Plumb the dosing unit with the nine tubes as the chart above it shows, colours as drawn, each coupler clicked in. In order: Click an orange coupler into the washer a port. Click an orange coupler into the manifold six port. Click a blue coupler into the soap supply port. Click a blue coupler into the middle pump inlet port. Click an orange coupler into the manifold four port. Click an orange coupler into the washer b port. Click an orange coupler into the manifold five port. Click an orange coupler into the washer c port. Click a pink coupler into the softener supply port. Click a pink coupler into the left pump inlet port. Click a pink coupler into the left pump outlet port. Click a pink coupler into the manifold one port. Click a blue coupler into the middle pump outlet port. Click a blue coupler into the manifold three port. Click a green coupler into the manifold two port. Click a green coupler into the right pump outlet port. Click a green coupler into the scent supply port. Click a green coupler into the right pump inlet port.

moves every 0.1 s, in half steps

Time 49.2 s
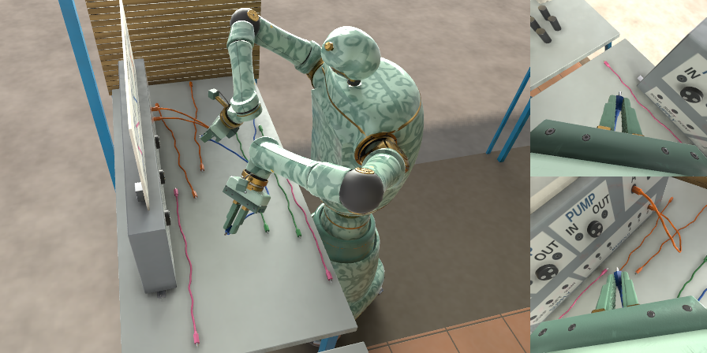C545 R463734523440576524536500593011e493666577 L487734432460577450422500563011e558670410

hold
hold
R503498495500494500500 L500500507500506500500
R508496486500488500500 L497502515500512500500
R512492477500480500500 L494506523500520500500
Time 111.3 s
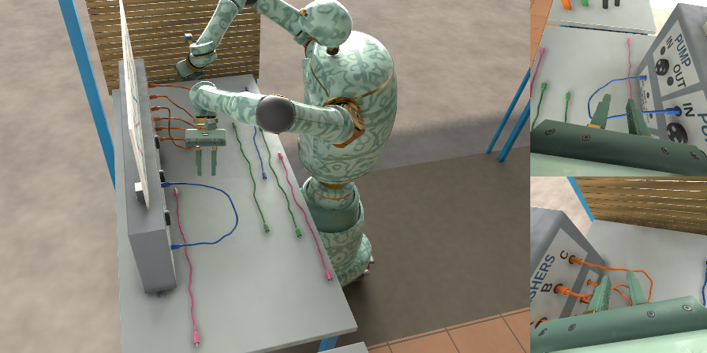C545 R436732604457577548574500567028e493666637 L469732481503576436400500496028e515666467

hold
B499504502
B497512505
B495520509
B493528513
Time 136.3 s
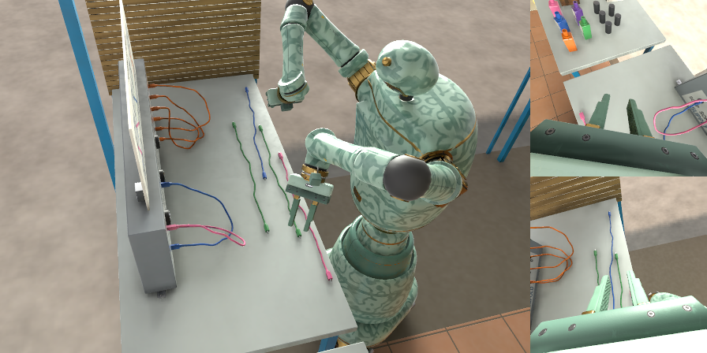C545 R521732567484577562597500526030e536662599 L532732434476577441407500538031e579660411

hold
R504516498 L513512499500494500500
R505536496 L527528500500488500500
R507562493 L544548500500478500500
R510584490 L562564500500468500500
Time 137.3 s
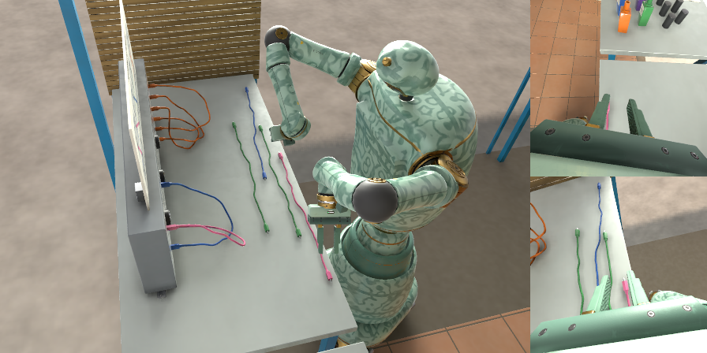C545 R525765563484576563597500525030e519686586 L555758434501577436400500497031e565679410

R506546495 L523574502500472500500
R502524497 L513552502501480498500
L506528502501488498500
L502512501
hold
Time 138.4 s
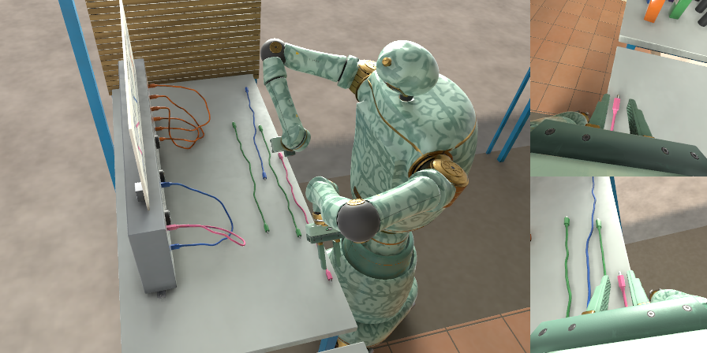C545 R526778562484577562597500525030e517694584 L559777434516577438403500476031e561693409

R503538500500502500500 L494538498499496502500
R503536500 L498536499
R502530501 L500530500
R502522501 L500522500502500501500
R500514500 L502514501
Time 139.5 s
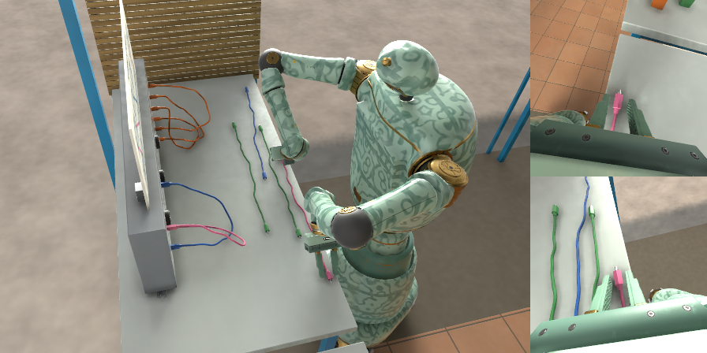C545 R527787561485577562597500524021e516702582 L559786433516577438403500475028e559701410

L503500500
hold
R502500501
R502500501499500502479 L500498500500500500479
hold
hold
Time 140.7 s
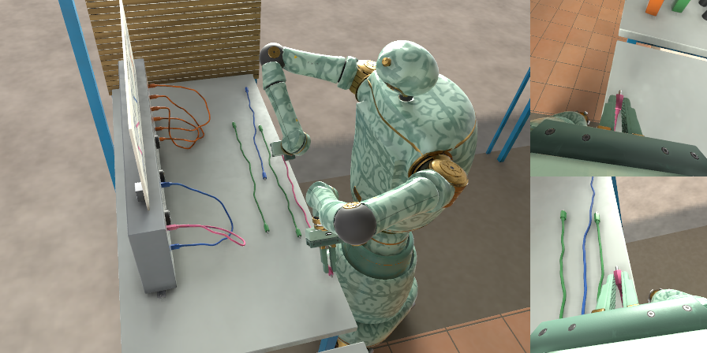C545 R526780561483577562596500527011e516697583 L559779434513577437402500479011e560696410

R500426490502478501500 L494426508500522500500
R496422485500470500500 L490422510500530500500
R486424478500466500500 L476424513498536499500
R476430471502464501500e521438495 L464430513498536499500e518438513
R462438463502462501500 L447438512500536500500
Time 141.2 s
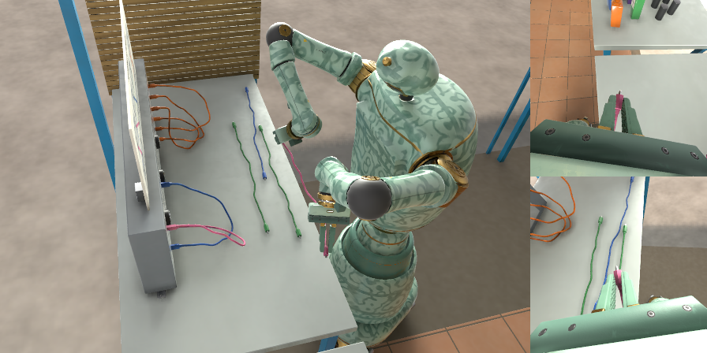C545 R522759555464577553583500556011e521679582 L552759437494577436400500510011e564678413

R451442455500462500500 L437444509500538500500
R448444453500464500500 L433446511500538500500
R446444455500464500500 L432446513502536501500
R448444453500462500500 L432444513502536501500
R449446454499462502500 L433446511499538502500
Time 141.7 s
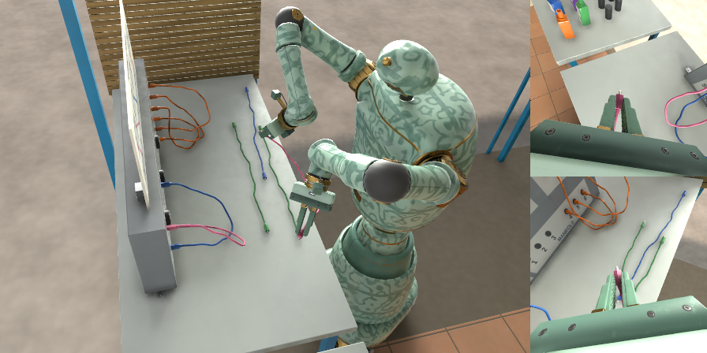C545 R508744542448577538558500581011e528666582 L533744440473577443410500544011e571666414

R451448455500464503500 L436448511499536502500
R454452458502468501500 L442452513502532501500
R466462466500476500500 L456464510502524501500
R479476478499484502500 L471476506499516502500
R491488491499492502500 L485488504500508500500
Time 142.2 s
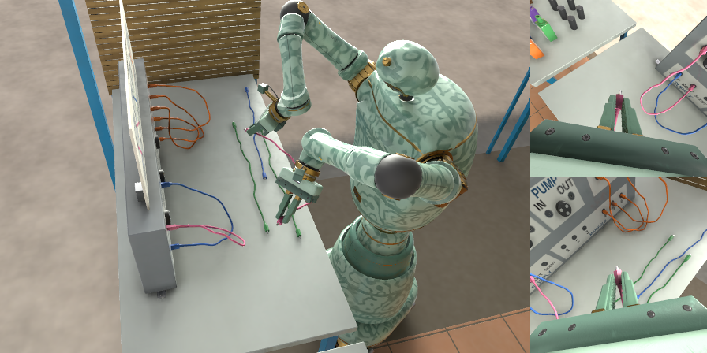C545 R498734533440576525538500593011e531661584 L521734442460577450423500563011e576661413

hold
hold
R502500501500500500500 L503500500
hold
hold
hold
L502500501
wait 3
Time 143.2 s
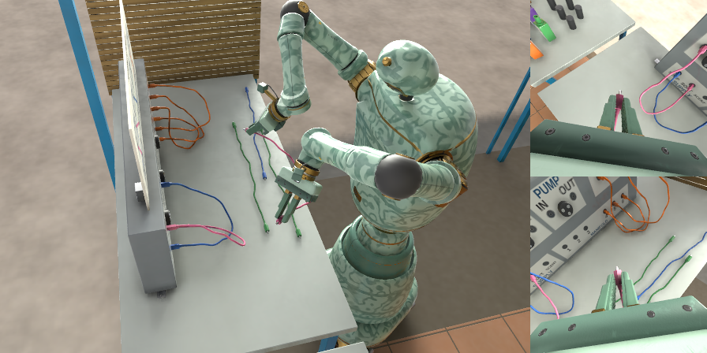C545 R498734533440576524537500593011e531661585 L521734443460577451423500563011e576661413

B501498500
B505492500
B511483500
B517476500
B520470500
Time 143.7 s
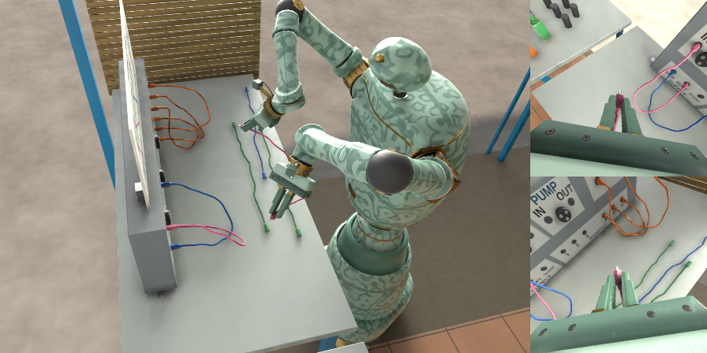C545 R492734538439576524537500593011e525661590 L515734448460577451423500563011e570661418

B521468500
B520469500
B518472500
R501498498 B515478500
B510486500
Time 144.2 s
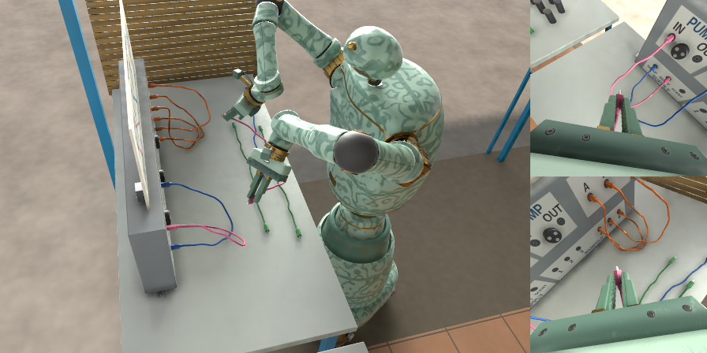C545 R479734551440576524537500593011e512661603 L502734460460577451423500563011e556661431

B504494500
hold
hold
hold
hold
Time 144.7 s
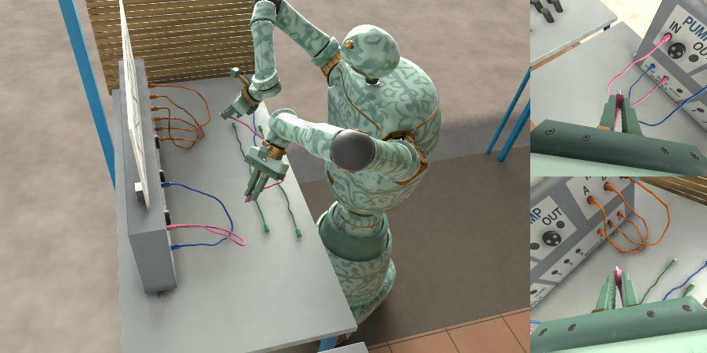C545 R477734552439576524537500593011e510661604 L500734462460577451423500563011e555661432

hold
hold
hold
hold
hold
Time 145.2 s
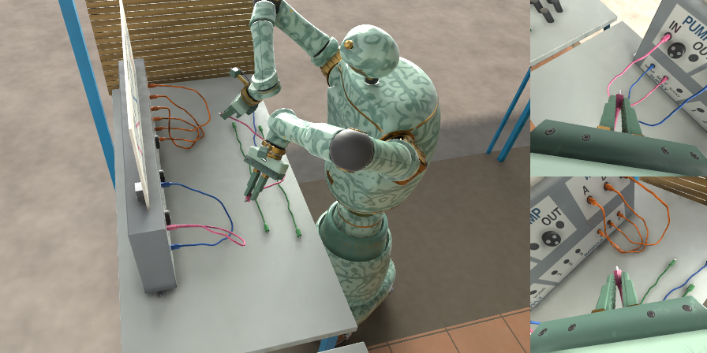C545 R477734552440576524537500593011e510661604 L500734462460577451423500563011e554661432

R498500489500494500500 L494498501500506500500
R494504474500488500500 L489496502500512500500
R488508452500480500500 L482492502500520500500
R483510434500470500500 L472490502500528500500
R480508424500466500500 L466490503502534501500
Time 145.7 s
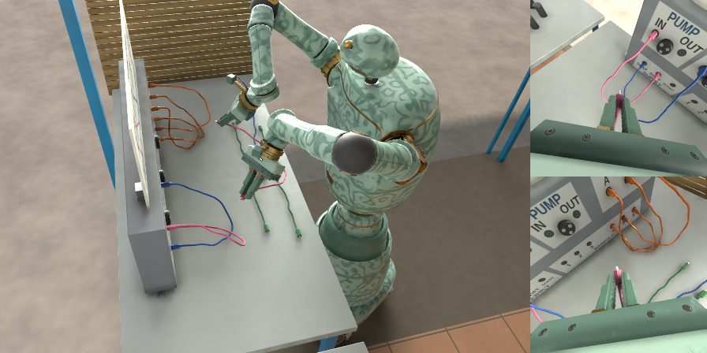C545 R475735545437576518527500596011e508663599 L496733462455577456431501572011e556662429

R480510422498464499500 L467488506500536503500
R481512420498462499500 L467488506500536503500
R481512420497462500500 L467490506500534500500
R481512420499464502500 L467490506500534500500
R479516423500466500500 L468490504502532501500
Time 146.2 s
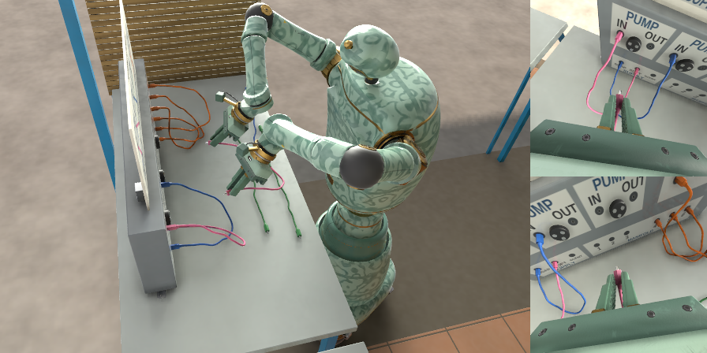C545 R468739521435576494490500600011e504669591 L486730464442577475461500592011e560666423

R474526437498472499500 L470492501500526503500
R465538453497480500500 L473496500499518502500
R458552470499488502500 L476500500500510500500
R452560481 L478504497
R452564485 L479506495
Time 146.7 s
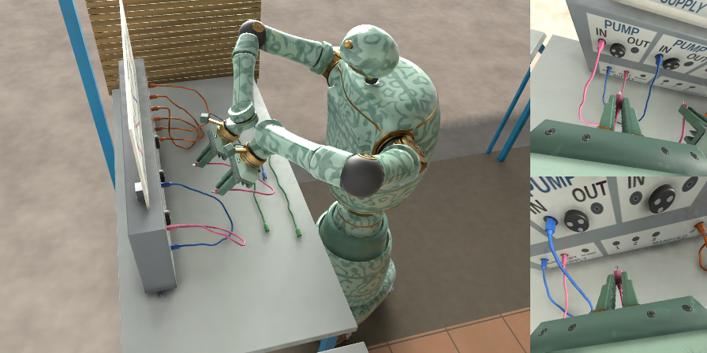C545 R459749510437576484475500597011e499680584 L479730463438577484475500597011e559669420

R452566488 L479504495
R452564488 L479504495
R455558490 L482504494
R466544493 L488502496
R479528495 L494500498
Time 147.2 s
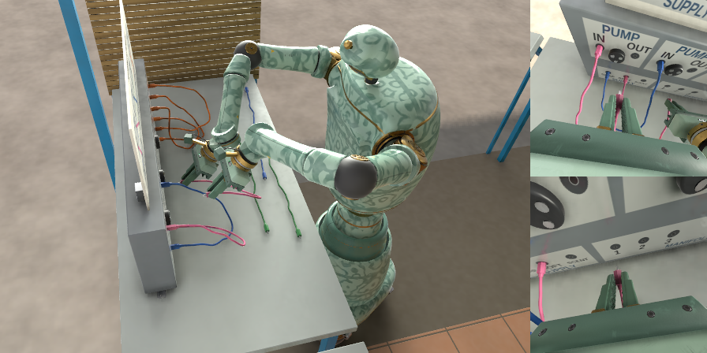C545 R445767506437576484475500597011e496694578 L473731462438577484475500597011e557671421

R491512499 L497498500
hold
hold
hold
hold
R487500498
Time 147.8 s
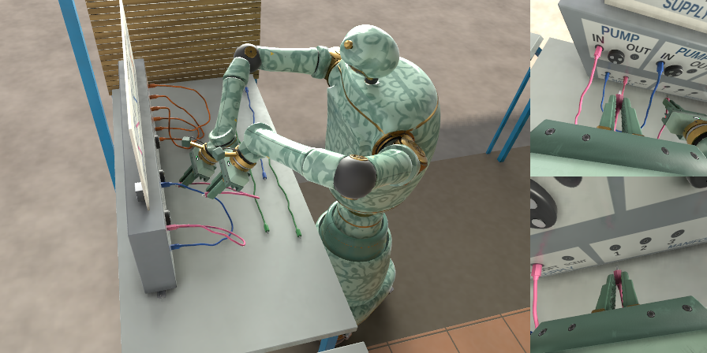C545 R444769506437576484475500597011e496695577 L472731462438577484475500597011e556671421

R472502495
R467504494498500499500
R467502494
R472498495
R477498494
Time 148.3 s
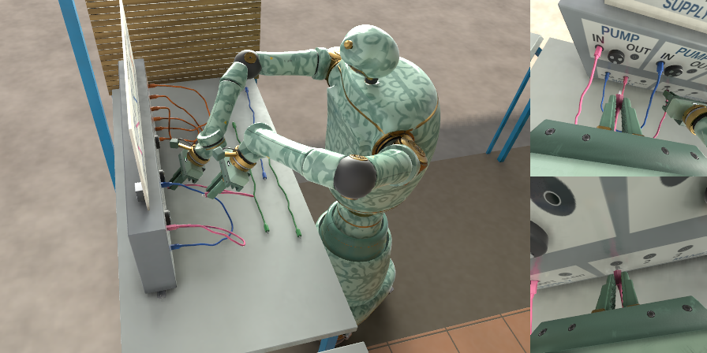C545 R435770504438576484475500597011e496699574 L472731462438577484475500597011e556671421

R480498493
R480498493
R476498493
R470498491
R465498490
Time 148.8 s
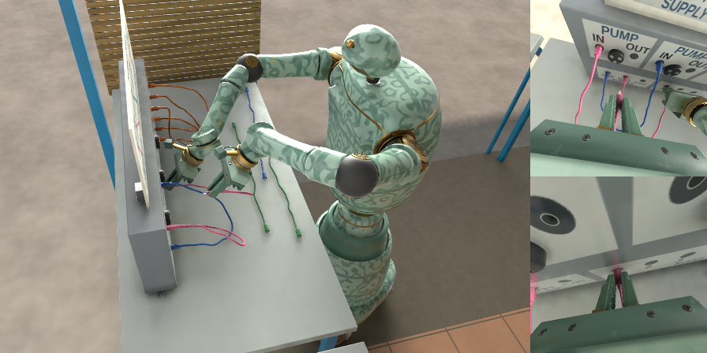C545 R432770504439578485476500597012e496701572 L473731462438577484475500597011e556671421

R465498490 L495504497
R467498491
R470498491
R488498496
R504498501
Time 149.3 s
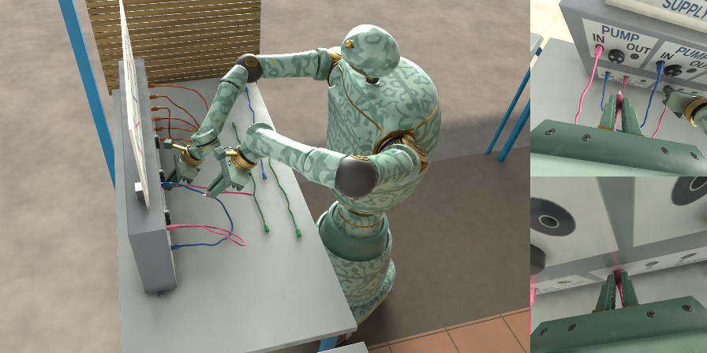C545 R432770504439578485475500597011e496701572 L473731462438577484475500597011e556671421

R507498500
hold
hold
hold
hold
R504498498500500500510
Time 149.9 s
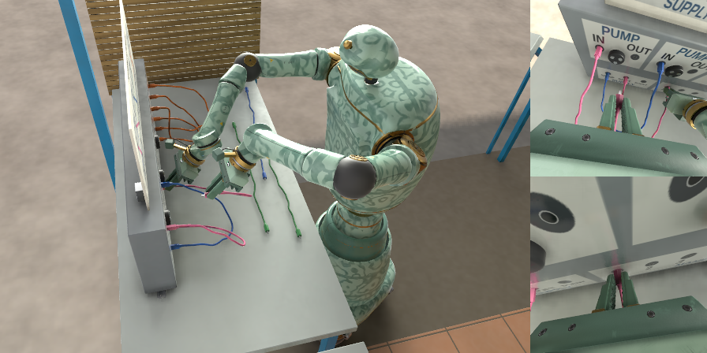C545 R432770504438576484475500597011e496701573 L472732461438577484475500597011e556671421

R503496500 L500498503
R512486504 L490502510
R521472508 L476506517
R538452512 L454516519
R556434515 L440526516
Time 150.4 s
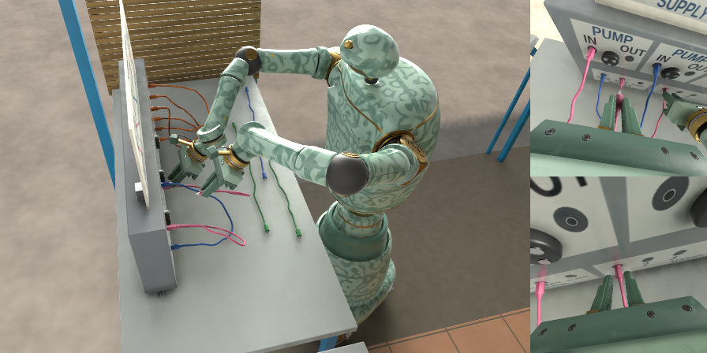C545 R437764505437576484475500597021e496695576 L466733464438577484475500597011e551672425

R565422519 L440530504
R567420520500502500503 L450528494
R558430522501508498500 L470516494
R547440526501516498500 L488506496
R536454536500526500500e514464508 L496502499
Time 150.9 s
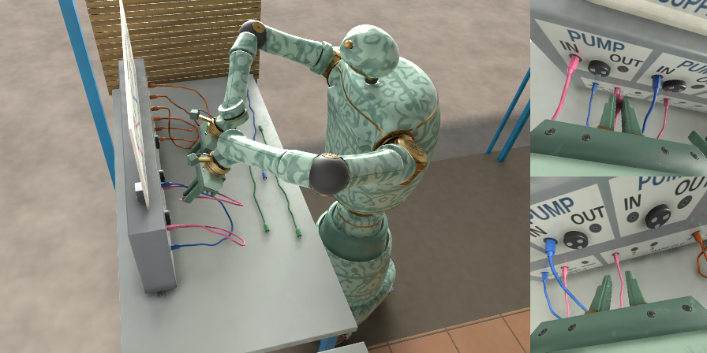C545 R453744510437576487481501598024e500677584 L455739464438577484475500597011e544678430

R525466540500534500503
R520474541501538498500
R520474541503540500500
R520476541503538500500
R520476541501538498500
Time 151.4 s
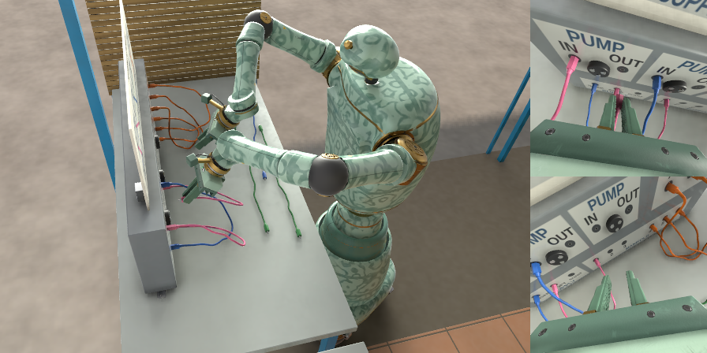C545 R459737521436576509515500599027e504669583 L455740464438577484475500597011e544678430

R518478537500534500500
R515480530500528500503
R512486521500520500500
R507492510500512500500
hold
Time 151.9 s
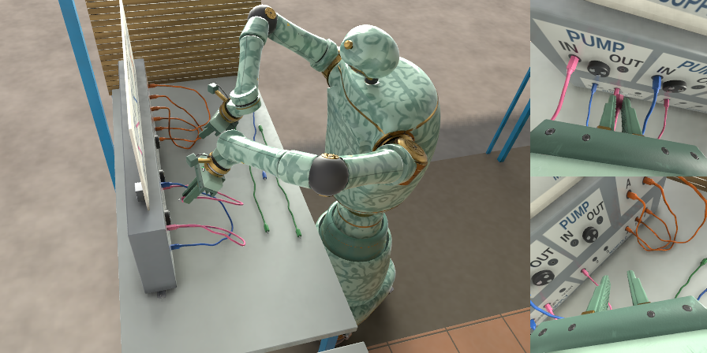C545 R462732528440577523537501593030e506665582 L455740464438577484475500597011e544678430

R502498501
hold
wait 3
L487496494
L474496489
L469498488501500498500
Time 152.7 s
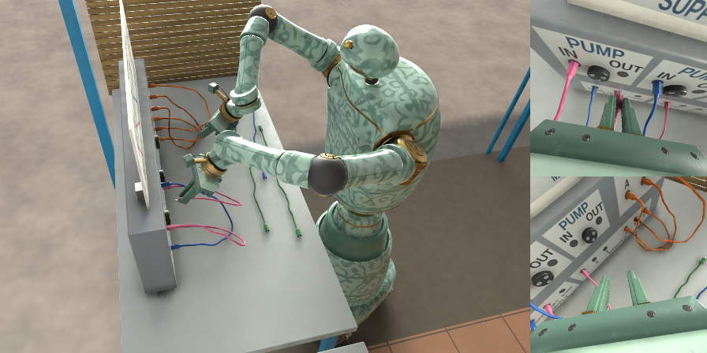C545 R462732528440577524537501593030e507665582 L452739463438577484475500597011e543679431

L469498488
L473496490
L477498494
L479498495
L479498495
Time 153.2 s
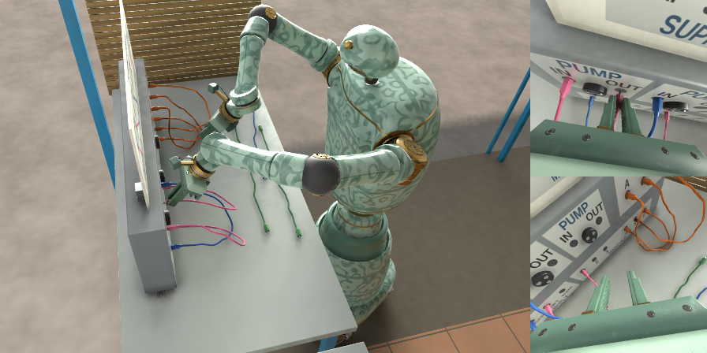C545 R462732529440577524537501593030e507665582 L445739461439578485475500597011e540682434

L479500492
L473500490
L467500488
L465500487
L468500490
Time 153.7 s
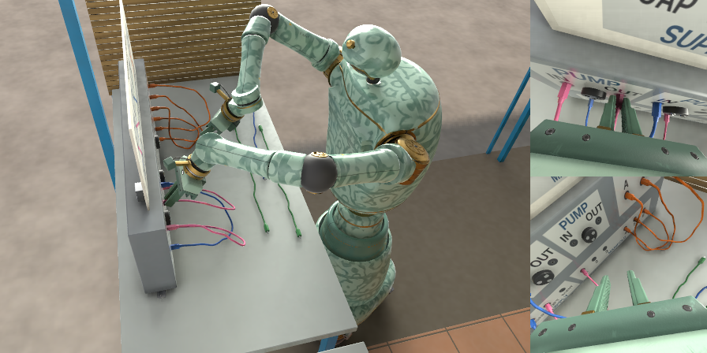C545 R463732529440576523537501593030e507665582 L443739460441579485475499597011e538684436

L474500489
L490500493
L507500500
L509500501
L509498501
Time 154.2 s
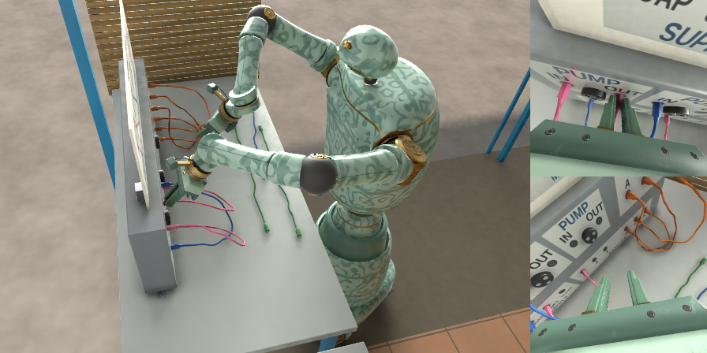C545 R462733528440577524537500593030e506665582 L443739460438577484475500597011e539682434

hold
hold
L504498501498498499510
R503498502 L503496502
R502498514500504500500 L508486503500500500500
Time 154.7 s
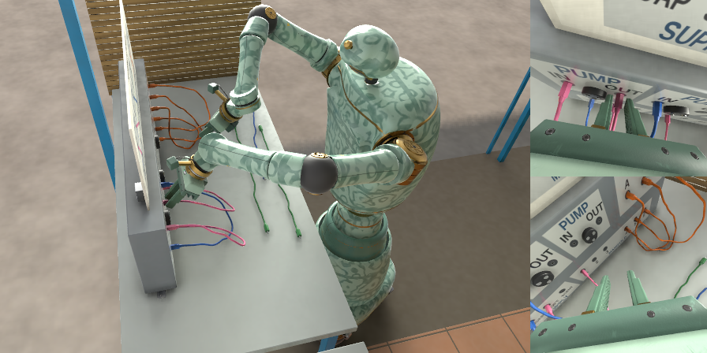C545 R462732529440577524537500593030e507665582 L443739460439577483474500597021e539682435

R501500530500508500500 L519478504
R503500551500514500500 L537466509501496498500
R503498571500520500500 L553460516500490500500
R504496581500522500500 L564470516500480500500
R505498587500524500500 L570486515500472500503
